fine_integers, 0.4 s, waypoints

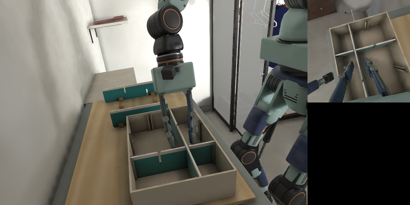R 556 164 891, 5 32 -94, 99 -15 0, 40. Base. Camera 709 569 1213, -20 -87 -44, -95 29 -13
55571,16448,89119,-22022,-18929,-3744,3977,0,0,0

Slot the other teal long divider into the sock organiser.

55658,15421,94126,-22399,-18520,-3774,4400,-3,-3,0
